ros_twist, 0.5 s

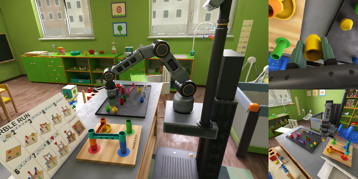R 517 179 158, 0 0 -100, 51 -86 0, 33. Base. Camera 144 996 624, 24 -89 -40, -97 -24 -4

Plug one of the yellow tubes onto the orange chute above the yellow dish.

twist: {linear: {x: 0.031, y: 0.195, z: -0.010}, angular: {x: 0.01, y: 0.02, z: 0.00}}
gripper: {position: 0.001}
cmd_vel: {linear: {x: 0.000, y: 0.000}, angular: {z: 0.000}}
